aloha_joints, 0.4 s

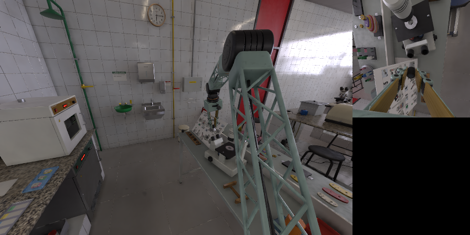R joints 24 36 80 -11 53 -11, 852 -430 275, 11 -22 -97, 14 97 -20, 28. Torso joints 65. Base. Camera 68 180 713, 88 -30 -37, -32 -95 0
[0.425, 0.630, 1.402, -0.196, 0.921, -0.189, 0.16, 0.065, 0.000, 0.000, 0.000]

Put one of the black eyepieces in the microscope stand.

[0.432, 0.626, 1.418, -0.227, 0.950, -0.187, 0.08, 0.065, 0.000, 0.000, 0.000]
